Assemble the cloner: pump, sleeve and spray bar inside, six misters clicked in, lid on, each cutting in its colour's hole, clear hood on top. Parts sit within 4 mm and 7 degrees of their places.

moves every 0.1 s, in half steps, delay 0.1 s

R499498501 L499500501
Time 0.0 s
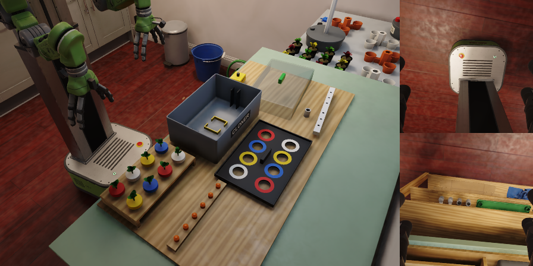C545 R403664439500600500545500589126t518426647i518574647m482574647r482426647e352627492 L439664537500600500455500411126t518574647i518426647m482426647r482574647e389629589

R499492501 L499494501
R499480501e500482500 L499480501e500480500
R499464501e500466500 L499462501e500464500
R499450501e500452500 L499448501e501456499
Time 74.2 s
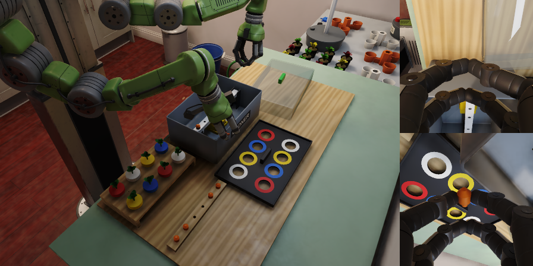C545 R514661405537593506485500599010t518485646i518511646m482506645r482494645e418627411 L535658495488598483582500442000t518507642i518497643m482494642r482504642e466609500

R491532415499540501500 Lt500505502i500496502m500496502r500504502
R491536415497540500500
R491540415499540499500 Lt500499500i500501500m500501500r500499500
R491542415500540500500 Lt500482492i500524486m500523487r500477487
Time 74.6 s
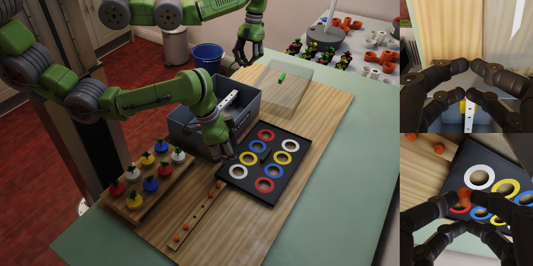C545 R513667386537593495514500599010t518485646i518511646m482506645r482494645e417629407 L535658495488598483582500442002t518512644i518494645m482491644r482508644e466609500

R491540415500538500500 Lt500469481i500540467m500539469r500461469
R491538415499538499500 Lt500468477i500541461m500541463r500460463
R491540415499540499500 Lt500475483i500535471m500534473r500467473
R491540415497540500500 Lt500482488i500528479m500526481r500474481
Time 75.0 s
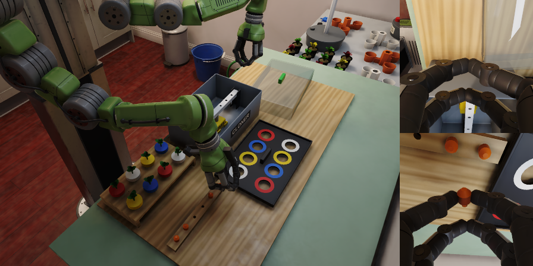C545 R511676368534593485541500591010t518485646i518511646m482506645r482494645e418630403 L535658495488598483582500442000t518506642i518497643m482495642r482504642e466609500

R491538418499540501500 Lt500489493i500520487m500518489r500482489
R491536421500538500500 Lt500495497i500511494m500510495r500491495
R493534440499528499500 Lt500502500i500501499m500501500r500499500
R494532464499516499500 Lt500505501i500496502m500496502r500505502
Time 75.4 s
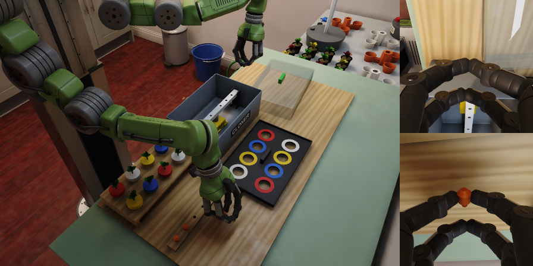C545 R510685350528593476565500576010t518485646i518511646m482506645r482494645e422629397 L535658495488598483582500442000t518508642i518497643m482494642r482505642e466609500

R496526487 Lt500504501r500504502
R497514497 Lt500500501i500500501m500500501r500500501
R497506500 Lt500483492i500523486m500523487r500477487
Lt500470481i500539467m500540469r500460469
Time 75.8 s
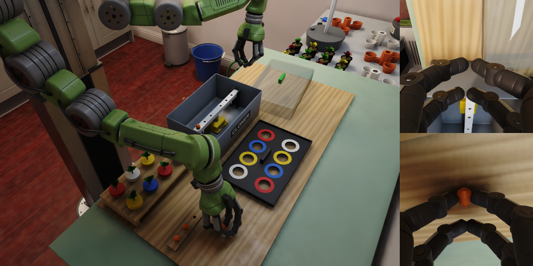C545 R509690346526593474571500571010t518485646i518511646m482506645r482494645e423628395 L535658495488598483582500442002t518512643i518494645m482491644r482508644e466609500

Lt500469477i500540461m500541463r500459463
Lt500476484i500533471m500534473r500467473
Lt500483489i500526480m500526481r500474481
Lt500489493i500519487m500519488r500482488
Lt500496497i500510494m500510494r500491494
Lt500502501i500501500m500501500r500499500
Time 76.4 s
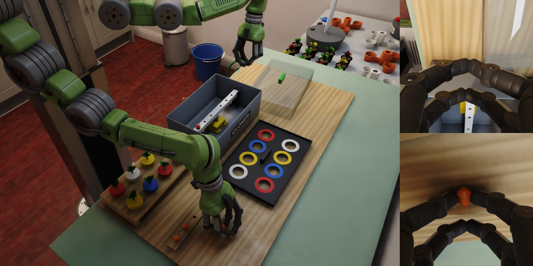C545 R509690346526593473571500571010t518485646i518511646m482506645r482494645e423628395 L535658495488598483582500442000t518508641i518497643m482494642r482504642e466609500

Lt500505503i500496503m500496503r500504503
hold
Lt500502501m500498501
Lt500484492i500521487m500521488r500479488
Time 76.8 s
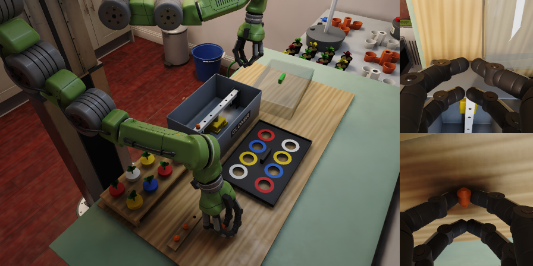C545 R509690346526593473571500571010t518485646i518511646m482506645r482494645e423628395 L535658495488598483582500442003t518512644i518494645m482491645r482508644e466609500

Lt500470481i500538468m500539470r500461470
Lt500468477i500541460m500541462r500459461
Lt500475482i500535469m500535471r500465470
Lt500481488i500528479m500528480r500472480
Lt500488492i500520486m500520487r500480487
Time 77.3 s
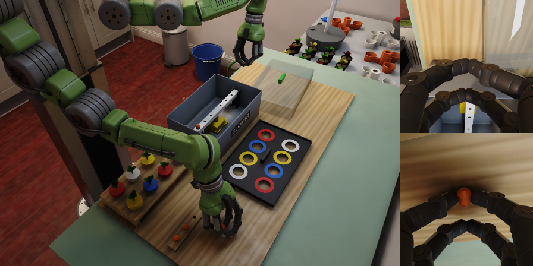C545 R509690346526593473571500571010t518485646i518511646m482506645r482494645e423628395 L535658495488598483582500442000t518507641i518497643m482495642r482504642e466609500

Lt500495497i500512493m500511494r500489494
Lt500501500i500503499m500503499r500497499
Lt500505502i500496503m500496502r500504502
Li500496503m500496502r500504502
Lt500499500i500501499m500502499r500498499
Lt500482491i500524484m500524486r500476485
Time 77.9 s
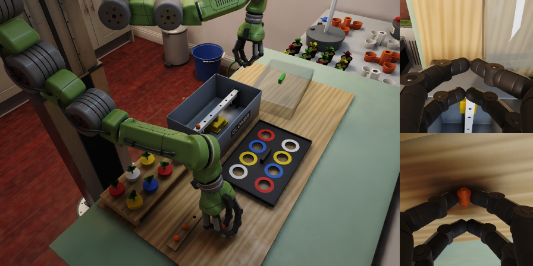C545 R509690346526593473571500571010t518485646i518511646m482506645r482494645e423628395 L535658495488598483582500442000t518511643i518496645m482492643r482507643e466609500

Lt500469480i500540465m500540468r500460467
Lt500470478i500539463m500540465r500460464
Lt500477484i500533473m500533474r500467474
Lt500484489i500526481m500525482r500475482
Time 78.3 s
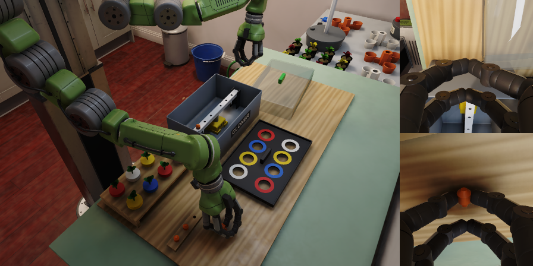C545 R509690346526593473571500571010t518485646i518511646m482506645r482494645e423628395 L535658495488598483582500442000t518507641i518498643m482495642r482504642e466609500

Lt500490494i500518488m500517489r500483489
Lt500496498i500509495m500509495r500491495
Lt500502501i500500501m500500501r500500501
Lt500505503i500496503m500496503r500504503
hold
Lt500496498i500506497m500506497r500493497
Lt500479488i500528480m500528481r500472481
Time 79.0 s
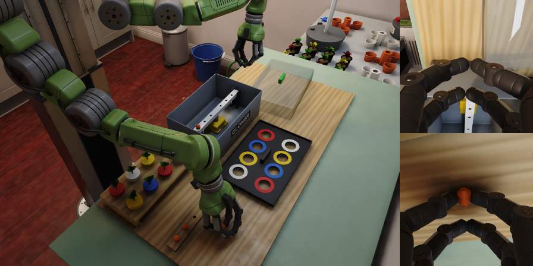C545 R509690346526593473571500571010t518485646i518511646m482506645r482494645e423628395 L535658495488598483582500442002t518512644i518494645m482491644r482508644e466609500

Lt500468478i500541462m500541464r500460464
Lt500471480i500538465m500538467r500463466
Lt500478486i500531475m500530477r500470476
Lt500485491i500524483m500523485r500478485
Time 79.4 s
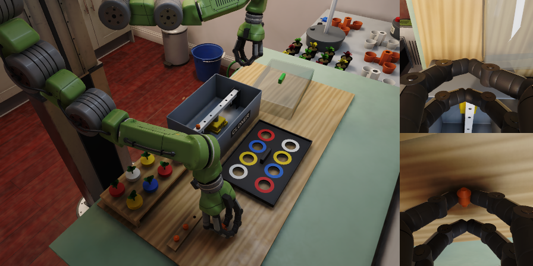C545 R509690346526593473571500571010t518485646i518511646m482506645r482494645e423628395 L535658495488598483582500442000t518507641i518497643m482495641r482504641e466609500

Lt500491494i500516490m500515491r500485491
Lt500497498i500507496m500507497r500493497
Lt500503502i500498502m500498502r500502502
Lt500504502i500496503m500496503r500504503
hold
Lt500494498i500508496m500508497r500492497
Lt500479489i500529480m500529482r500471481
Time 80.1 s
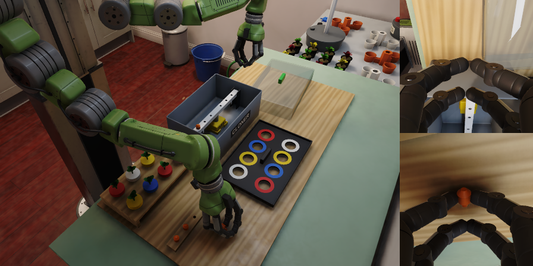C545 R509690346526593473571500571010t518485646i518511646m482506645r482494645e423628395 L535658495488598483582500442002t518511643i518494645m482491644r482508644e466609500

Lt500469478i500541462m500542464r500459463
Lt500475483i500535470m500535471r500465471
Lt500482488i500528479m500527480r500473480
Lt500489493i500520487m500519488r500481488
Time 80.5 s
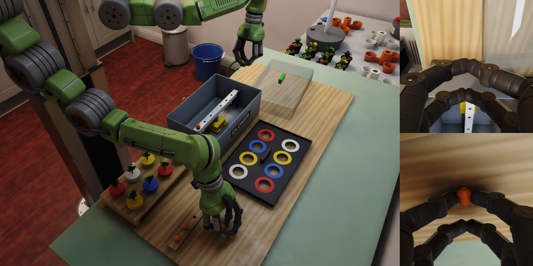C545 R509690346526593473571500571010t518485646i518511646m482506645r482494645e423628395 L535658495488598483582500442000t518507641i518497643m482495642r482504642e466609500

Lt500495498i500511494m500510495r500490495
Lt500502501i500502500m500501500r500499500
Lt500505502i500496502m500496502r500504502
hold
Lt500501500i500499500m500500501r500500501
R497500500t500505498i500492497m500493497r500507497 Lt500483492i500523486m500523487r500477487
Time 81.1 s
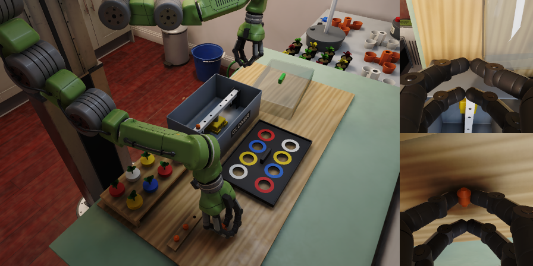C545 R509690346526593473571500571010t518485646i518511646m482506645r482494645e423628395 L535658495488598483582500442001t518512643i518495645m482491644r482508644e466609500

R497498500t500501500i500499500m500499500r500501500 Lt500470481i500539467m500539469r500461469
Rt500499500i500501500m500501500r500499500 Lt500470479i500539464m500540464r500460464
Rt500499500i500502500m500501500r500499500 Lt500477485i500532473m500533474r500468474
R497498500497500497500t500498500i500502500m500502500r500498500 Lt500484490i500525482m500525483r500475483
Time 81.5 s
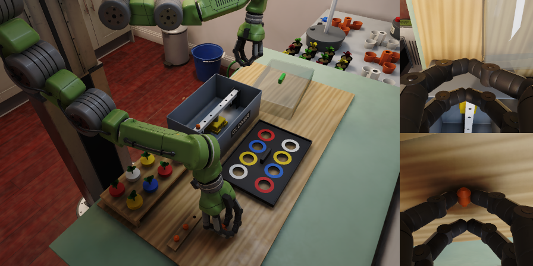C545 R509690346526593473571500571012t518484647i518512646m482507646r482493646e423628395 L535658495488598483582500442000t518507641i518498643m482495642r482504642e466609500

R496498501493500493500t500498500i500503500m500503500r500497500 Lt500490494i500517489m500517490r500483490
R494498503488500487500t500493500i500508500m500510500r500490500 Lt500497498i500509496m500508496r500492496
R491498505482500481500t500495500i500507500m500511500r500489500 Lt500503501i500500501m500499501r500501501
R490496507477500475500m500509501r500491501 Lt500505502i500496503m500496502r500504502
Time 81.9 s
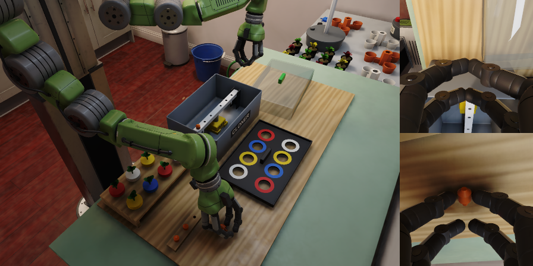C545 R509690346531590469571500571020t518480647i518516646m482511646r482489646e420631397 L535658495488598483582500442000t518508642i518497643m482494642r482505642e466609500

R490496507474500473500t501500500i500503501
R489498505472500471500t500502500 Lt500496499i500506498m500505498r500496498
R489500505472500474500i500500501m500501500r500499500 Lt500479490i500528481m500526483r500474483
R491500505475500474500i500499500 Lt500468479i500541462m500541466r500459465
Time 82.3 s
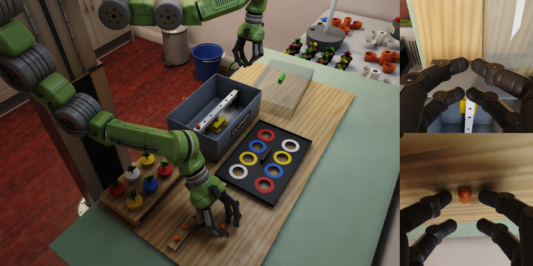C545 R508689346546576454571500571027t519478647i518521647m482520647r482481647e408639404 L535658495488598483582500442000t518511643i518495645m482492643r482507644e466609500

R493502504478500477500t500501500 Lt500473482i500536468m500536472r500464471
R493502504483500483500 Lt500480488i500529478m500528481r500472481
R494500503489500488500 Lt500487492i500521485m500520488r500480487
R496500501 Lt500493496i500513492m500511494r500489494
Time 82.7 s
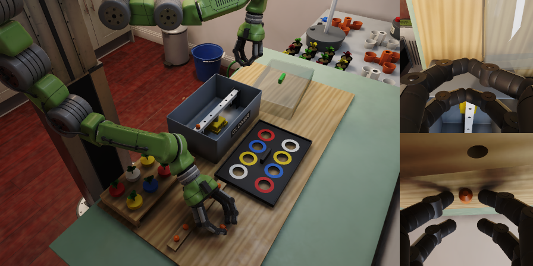C545 R507689347556560444571500571025t518480647i518520647m482520647r482480647e399643409 L535658495488598483582500442000t518507642i518498644m482495641r482504642e466609500

Lt500501500i500503499m500502500r500498500
Lt500505502i500496502m500495503r500504503
hold
Lm500498501
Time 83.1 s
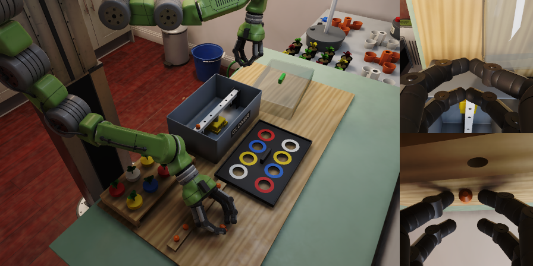C545 R507689347558558442571500571025t518480647i518520647m482520647r482480647e398644409 L535658495488598483582500442000t518510643i518496644m482493643r482506643e466609500

Lt500486494i500519489m500519490r500481489
Lt500472483i500537470m500538472r500463471
Lt500468476i500541460m500542462r500458461
Lt500475482i500535469m500535471r500465470
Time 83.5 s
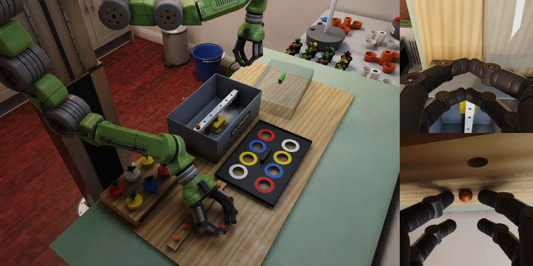C545 R507689347558558442571500571025t518480647i518520647m482520647r482480647e398644409 L535658495488598483582500442000t518508643i518497643m482494643r482505643e466609500

Lt500481487i500528478m500527480r500472479
Ri500500499 Lt500488492i500521486m500520487r500480487
Lt500495497i500512493m500511494r500489494
Lt500501500i500503499m500502499r500497499
R497498500 Lt500505502i500496503m500495502r500504502
Ri500500501 Li500496503m500496502r500504502
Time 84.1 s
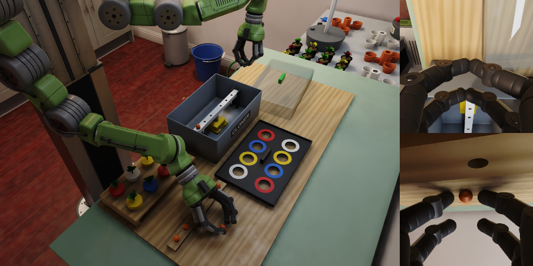C545 R507689347558558442571500571025t518480647i518520646m482520647r482480647e398644409 L535658495488598483582500442000t518510642i518497643m482493642r482506643e466609500

hold
R497498500499500499500 Lt500484493i500521487m500521489r500479488
Lt500470482i500538468m500539471r500461470
Lt500468477i500541460m500541463r500459462
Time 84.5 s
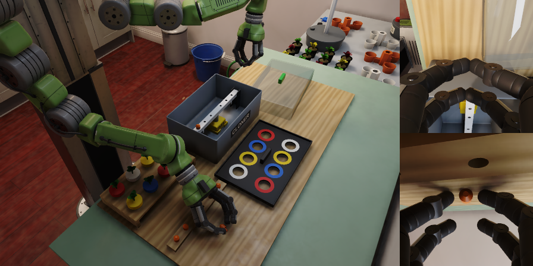C545 R507689347558557442571500571025t518480647i518520647m482520647r482480647e398644409 L535658495488598483582500442000t518508642i518498643m482494642r482505642e466609500

Lt500476483i500534470m500534472r500466472
Lt500482489i500528479m500527481r500473481
Lt500489493i500520486m500519488r500481488
Lt500495497i500511493m500510494r500490494
Lt500501501i500502500m500502500r500499500
Lt500505503i500496503m500496503r500504503
Lt500504502
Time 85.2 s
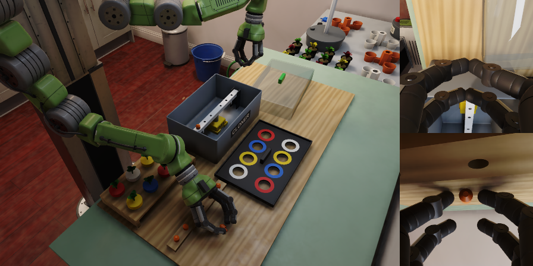C545 R507689347558557442571500571025t518480647i518520647m482520647r482480647e398644409 L535658495488598483582500442000t518509642i518496644m482493643r482506643e466609500

hold
Lt500485492i500521486m500521487r500479487
Lt500471482i500539468m500539470r500462470
Lt500468477i500541460m500542462r500459461
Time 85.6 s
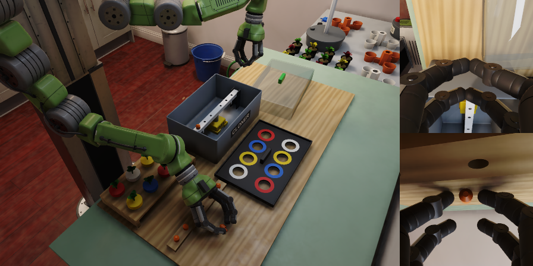C545 R507689347558557442571500571025t518480647i518520647m482520647r482480647e398644409 L535658495488598483582500442000t518508642i518498643m482494642r482505642e466609500

Lt500475483i500534471m500534473r500466472
Lt500482488i500528479m500527481r500473481
Lt500489493i500520487m500519488r500481488
Lt500495497i500511494m500510495r500490495
Lt500501501i500502500m500502500r500498500
Lt500505503i500496503m500496503r500504503
Lt500504501m500496502
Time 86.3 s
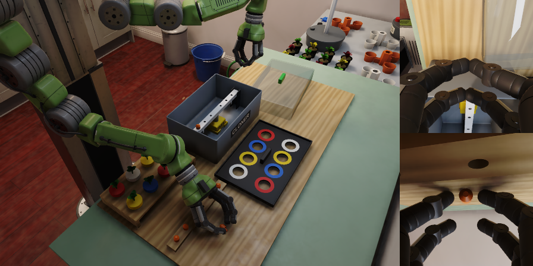C545 R507689347558557442571500571025t518480647i518520647m482520647r482480647e398644409 L535658495488598483582500442000t518509642i518497643m482494642r482505642e466609500

Lt500502501
Lt500484492i500521486m500521487r500479487
Lt500470482i500539468m500539470r500461470
Lt500468476i500541459m500541462r500459461
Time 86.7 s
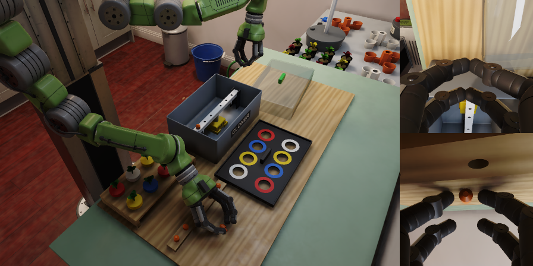C545 R507689347558557442571500571025t518480647i518520647m482520647r482480647e398644409 L535658495488598483582500442000t518508642i518498643m482494642r482505642e466609500

Lt500476483i500534470m500534473r500466472
Lt500482488i500528479m500527481r500473480
Lt500489493i500520487m500519489r500481488
Lt500495497i500511493m500510495r500490494
Lt500501500i500502499m500501500r500498499
Lt500505502i500496503m500495503r500504502
hold
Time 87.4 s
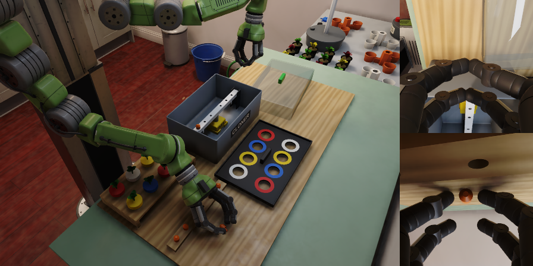C545 R507689347558557442571500571025t518480647i518520647m482520647r482480647e398644409 L535658495488598483582500442000t518508642i518497643m482494642r482506642e466609500

hold
Lt500485493i500521486m500521488r500479488
Lt500470482i500539467m500539470r500461470
Lt500468477i500541460m500542462r500459462
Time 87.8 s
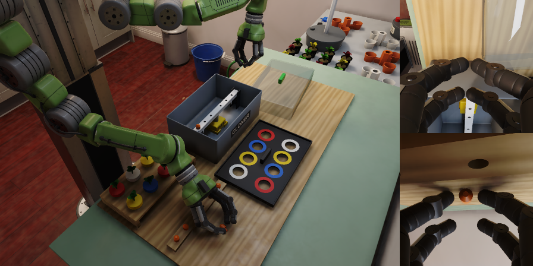C545 R507689347558557442571500571025t518480647i518520647m482520647r482480647e398644409 L535658495488598483582500442001t518512643i518494645m482491644r482508644e466609500

Lt500473481i500536467m500537469r500464469
Lt500480486i500530476m500530477r500471478
Lt500486491i500523484m500523485r500479486
Rt500505500i500494500m500495500r500505500 Lt500493496i500515491m500514492r500487493
R499500499 Lt500499499i500506497m500506497r500495498
Rt500505500i500494500m500495500r500505500 Lt500505502i500496502m500496502r500504502
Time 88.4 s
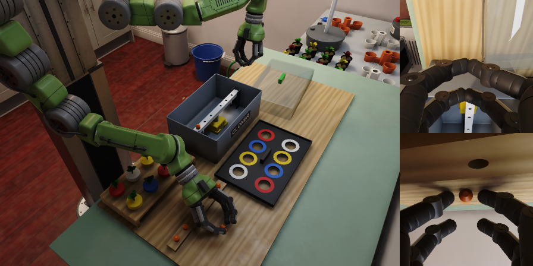C545 R507689347558557442571500571022t518481647i518519647m482519647r482481647e398644409 L535658495488598483582500442000t518507641i518497643m482494642r482504641e466609500

Rt500505500i500494500m500495500r500505500 Lt500504502i500496503r500505503
Rt500505500i500494500m500495500r500505500
Rt501500500i500498499m500495500r500505500 Lt500488495i500517490m500517491r500484491
Rt500499500i500499499m500495500r500505500 Lt500473485i500536472m500536475r500464474
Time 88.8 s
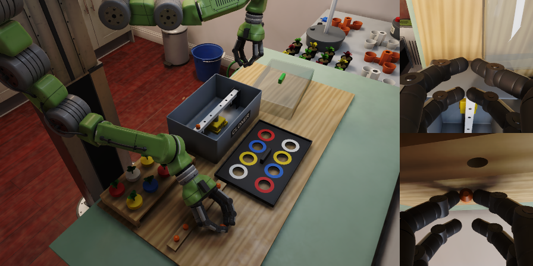C545 R507689347558557442571500571012t518486647i518514648m482513647r482487647e398644409 L535658495488598483582500442003t518512643i518494646m482491644r482509644e466609500

Rm500495500r500505500 Lt500468477i500541459m500542462r500458461
Rm500495500r500505500 Lt500474482i500536468m500535471r500464470
Rt500504499i500495499m500497499r500503499 Lt500481487i500529477m500528480r500471479
Rt500508497i500489496m500493496r500507496 Lt500488492i500522485m500520487r500479486
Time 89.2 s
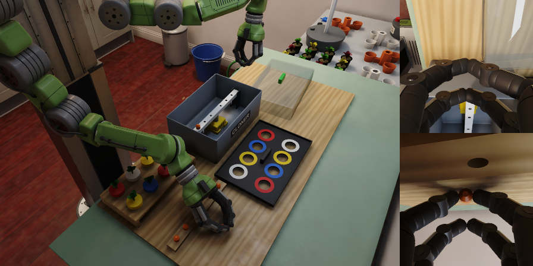C545 R507689347558557442571500571014t518485647i518514647m482507647r482493647e398644409 L535658495488598483582500442000t518506641i518497643m482495641r482504642e466609500

Rt500511495i500484493m500488493r500512493 Lt500494496i500513492m500512494r500487493
R499492499503500503500t500511495i500483492m500487493r500513493 Lt500501500i500504498m500503499r500496498
R497474497507498507500t500509496i500485494m500489495r500511495 Lt500505503i500496503m500495503r500504503
R499462496512496513500t500508497i500487495m500491496r500509496 Lt500504502
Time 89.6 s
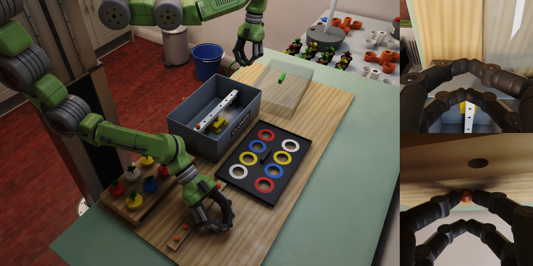C545 R507689347558557442571500571010t518487646i518513647m482506645r482494645e398644409 L535658495488598483582500442000t518508641i518497643m482494642r482505642e466609500

R500466497519494520500t500505498i500492497m500496498r500504498
R500474497525492526500 Lt500487494i500517490m500517491r500483490
R501480499526488527500t500506498i500490496m500494497r500506497 Lt500473485i500536472m500536474r500464473
R499480499525486529500t500507497i500488495m500492496r500508496 Lt500468477i500541459m500542461r500458461
